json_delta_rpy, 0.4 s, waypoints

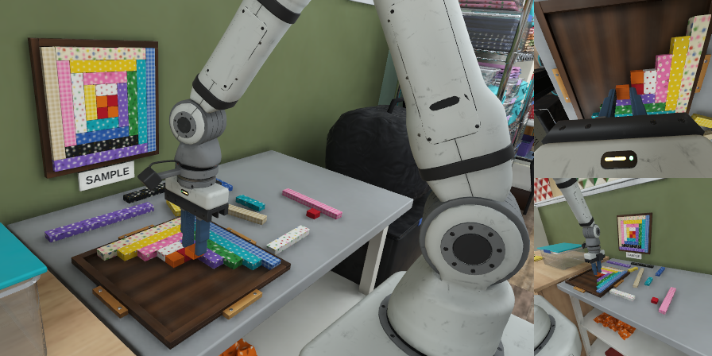R 446 135 52, 0 0 -100, 100 6 0, 24. Base. Camera -43 513 434, 61 -70 -37, -72 -69 9

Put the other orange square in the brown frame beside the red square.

{"arm": {"position": {"x": 2.8, "y": -2.9, "z": -20.0}, "grip": 0.17}, "base": {"forward": 0.2, "left": 0.0, "turn_left": 0.0}}
